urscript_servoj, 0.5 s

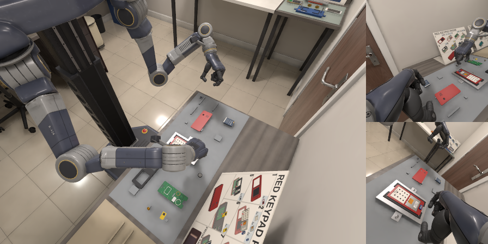R joints 18 51 -55 65 71 -78 -60, 527 -18 61, 1 -1 -100, 1 100 -1, 23, tips 17 21 108, 17 74 108, 6 43 74, -10 40 66, -21 39 60. L joints 21 17 31 105 52 -110 -32, 410 296 137, 8 -53 -85, -96 19 -20, 27, tips 16 -18 107, 16 -76 107, 6 -43 74, -10 -41 66, -21 -40 60. Torso joints 615. Base. Camera 685 -276 736, -34 45 -82, 81 58 -2
servoj([0.3106, 0.8893, -0.9682, 1.1394, 1.2399, -1.3582, -1.0402]) # right
rq_move(194) # right
set_thumb([0.017, 0.021, 0.108]) # right
set_index([0.017, 0.074, 0.108]) # right
set_middle([0.006, 0.043, 0.074]) # right
set_ring([-0.010, 0.040, 0.066]) # right
set_little([-0.021, 0.039, 0.060]) # right
servoj([0.3709, 0.2925, 0.5460, 1.8332, 0.9101, -1.9231, -0.5539]) # left
rq_move(184) # left
set_thumb([0.016, -0.018, 0.107]) # left
set_index([0.016, -0.076, 0.107]) # left
set_middle([0.006, -0.043, 0.074]) # left
set_ring([-0.010, -0.041, 0.066]) # left
set_little([-0.021, -0.040, 0.060]) # left
set_torso([0.615])
set_base([0.000, 0.000, 0.0000])

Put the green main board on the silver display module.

servoj([0.5270, 0.8781, -0.9544, 1.1275, 1.2759, -1.4536, -1.2706]) # right
rq_move(164) # right
set_thumb([0.016, 0.013, 0.110]) # right
set_index([0.016, 0.081, 0.111]) # right
set_middle([0.006, 0.043, 0.075]) # right
servoj([0.3710, 0.2939, 0.5457, 1.8340, 0.9097, -1.9242, -0.5524]) # left
rq_move(182) # left
set_little([-0.021, -0.040, 0.059]) # left
set_base([0.000, 0.000, 0.0001])
